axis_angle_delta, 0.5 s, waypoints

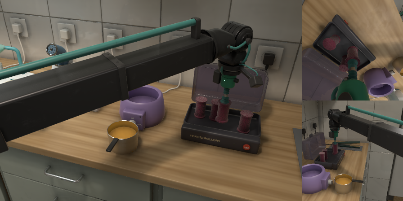R 733 -588 136, 0 0 -100, -87 49 0, 0. Camera 1 -596 555, 82 26 -51, 31 -95 1

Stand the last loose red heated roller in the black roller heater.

position: 2.8 -1.3 -4.3
